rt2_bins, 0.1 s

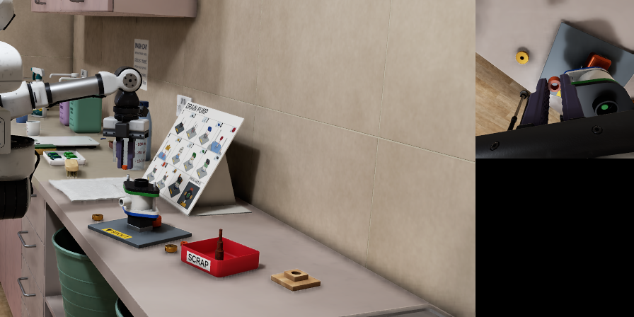R 629 309 1076, 1 1 -100, 77 -63 0, 16. Base. Camera -60 -1390 1434, 51 84 -18, 86 -51 6

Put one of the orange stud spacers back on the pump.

0 126 119 133 127 128 128 254 128 128 128
